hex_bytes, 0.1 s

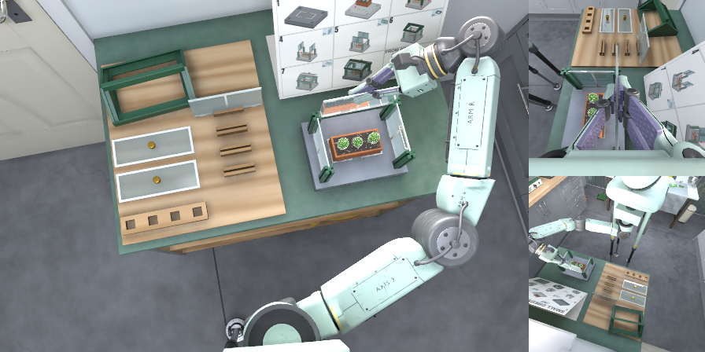R 212 826 361, -73 67 -14, -19 0 98, 2. Base. Camera 1035, 1 98 22, 100 -1 0

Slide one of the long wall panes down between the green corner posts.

7877FA85B800800800FFE800800800
